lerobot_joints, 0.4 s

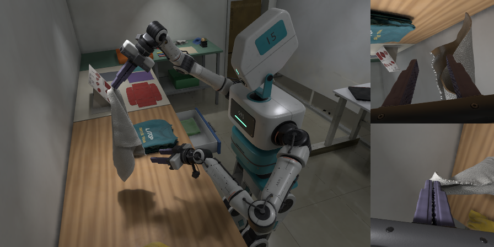R joints 123 15 -68 56 -112 98 127, 640 -145 1411, 72 -2 -69, -69 1 -72, 3. L joints 66 35 -73 116 39 -42 38, 524 -68 1065, 56 -73 -39, 79 61 0, 52. Torso joints 393. Base. Camera 664 809 1822, -25 -79 -56, -94 33 -4
{"right_j1.pos": 122.7, "right_j2.pos": 15.1, "right_j3.pos": -68.2, "right_j4.pos": 55.6, "right_j5.pos": -112.0, "right_j6.pos": 97.7, "right_j7.pos": 127.3, "right_grip.pos": 2, "left_j1.pos": 66.1, "left_j2.pos": 35.0, "left_j3.pos": -72.9, "left_j4.pos": 116.4, "left_j5.pos": 38.7, "left_j6.pos": -41.6, "left_j7.pos": 37.9, "left_grip.pos": 41, "t1.pos": 393.0, "forward.pos": 0.0, "left.pos": 0.0, "turn_left.pos": 0.0}

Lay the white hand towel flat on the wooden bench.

{"right_j1.pos": 122.7, "right_j2.pos": 15.1, "right_j3.pos": -68.2, "right_j4.pos": 55.6, "right_j5.pos": -112.0, "right_j6.pos": 97.7, "right_j7.pos": 127.4, "right_grip.pos": 0, "left_j1.pos": 66.2, "left_j2.pos": 30.6, "left_j3.pos": -73.3, "left_j4.pos": 110.4, "left_j5.pos": 37.7, "left_j6.pos": -41.0, "left_j7.pos": 37.3, "left_grip.pos": 40, "t1.pos": 393.0, "forward.pos": -0.1, "left.pos": 0.0, "turn_left.pos": 0.0}
